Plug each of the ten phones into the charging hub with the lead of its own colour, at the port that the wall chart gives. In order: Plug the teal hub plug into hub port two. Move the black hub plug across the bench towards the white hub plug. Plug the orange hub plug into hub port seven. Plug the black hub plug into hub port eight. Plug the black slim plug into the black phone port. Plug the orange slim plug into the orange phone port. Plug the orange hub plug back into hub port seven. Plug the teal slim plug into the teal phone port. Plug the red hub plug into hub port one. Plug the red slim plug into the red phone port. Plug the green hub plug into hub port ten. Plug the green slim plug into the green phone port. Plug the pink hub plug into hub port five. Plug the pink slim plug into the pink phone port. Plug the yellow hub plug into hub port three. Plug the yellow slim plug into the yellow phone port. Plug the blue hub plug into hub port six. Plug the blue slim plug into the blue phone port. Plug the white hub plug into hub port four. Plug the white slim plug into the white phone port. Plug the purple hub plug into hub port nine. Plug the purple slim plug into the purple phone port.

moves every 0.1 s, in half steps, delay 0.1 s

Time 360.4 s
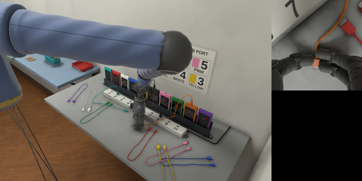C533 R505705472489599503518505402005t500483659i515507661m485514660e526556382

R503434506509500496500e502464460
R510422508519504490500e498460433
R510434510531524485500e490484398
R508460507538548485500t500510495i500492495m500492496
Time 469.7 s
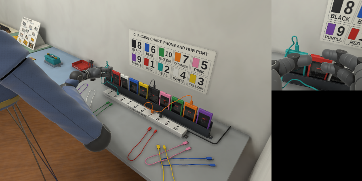C533 R458659554559520578581485443018t500479659i515520660m485520660e465656396

R567502407454480463500e600414386
R564502414449476460500e605394393
R562502420446472461500e603382397
R560504424446470461500e596372400
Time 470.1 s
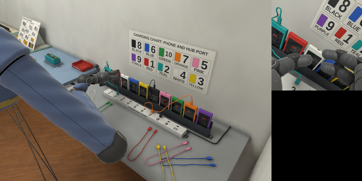C533 R472660534554531578579451464018t500479659i515520660m485520660e484640373

R559506427447468459500e590362403
R555506430447464459500
R553508433446462461500
R552510435447460464500
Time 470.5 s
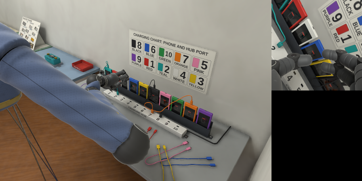C533 R484661519548544576564423505018t500479659i515520660m485520660e501615354

R549510440448458467500
R549510440447456468500e539384455
R550512439445452467500e534394468
R552514435443446466500e527404476
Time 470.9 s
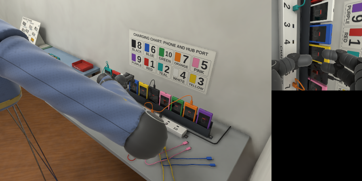C533 R495664506541559569534420549018t500479659i515520660m485520660e509593342

R553518433440442469500
R556518432439438471500
R555520434438434472500
R552522435437432477500
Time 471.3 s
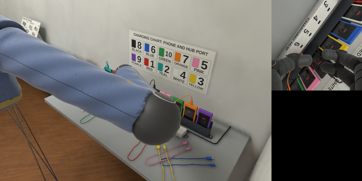C533 R506669492532576557489443582018t500479659i515520660m485520660e514576339

R550526438437430481500e524458539
R546530441439430487500e525468550
R542534441441432490500e524476556
R539538442445436497500e522486564
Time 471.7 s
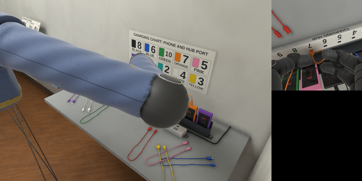C533 R516675478521591535441483579018t500479659i515520660m485520660e518568344

R533538449453450502500e518494563
R523540458461466504500
R513536473476482503500
R505526487
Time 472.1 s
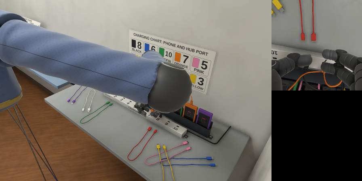C533 R523684466512599511415505553018t500479659i515520660m485520660e521566354

R498512495496500500500
R496502498
R497498501
hold
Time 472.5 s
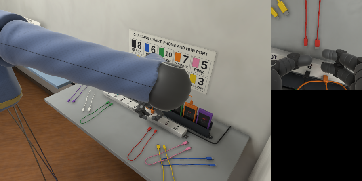C533 R524688464511599507414507551018t500479659i515520660m485520660e521567357

R497498501
R496506495
R494518490
R493536484
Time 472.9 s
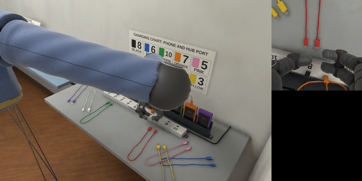C533 R524689464511599506414507551018t500479659i515520660m485520660e521568357

R492550482
R493552484
R493546487
R497532494
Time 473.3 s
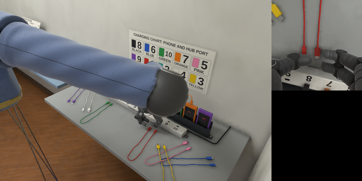C533 R523699461511599506414507551018t500479659i515520660m485520660e520572356

R496520498
R497508501
hold
hold
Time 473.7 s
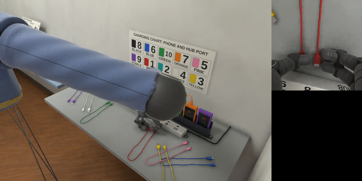C533 R523704460511599506414507551018t500479659i515520660m485520660e519574356

hold
R496498500499500502500e503494504
R494500499498498504500
R496502500498498504500
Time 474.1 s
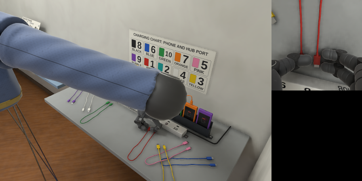C533 R523704460511599506414506551018t500479659i515520660m485520660e519574356

R496506500
R496506500
R496504500
R498504499
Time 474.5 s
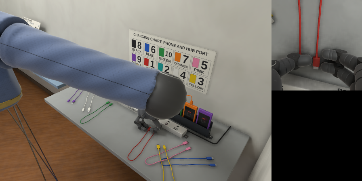C533 R522706460509599505414505550018t500479659i515520660m485520660e520574357

R498506499
R497496501
hold
hold
